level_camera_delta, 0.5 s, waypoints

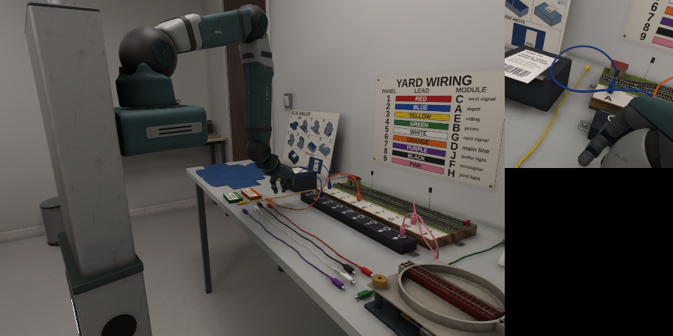R 85 358 1090, -14 89 43, 95 -1 32, 6, tips 16 32 124, 16 62 126, 6 44 74. Base. Camera 417, -1 24 97, 100 4 0

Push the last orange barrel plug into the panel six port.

R488509512500496501501t500500500i500500500m500500500 B500500500
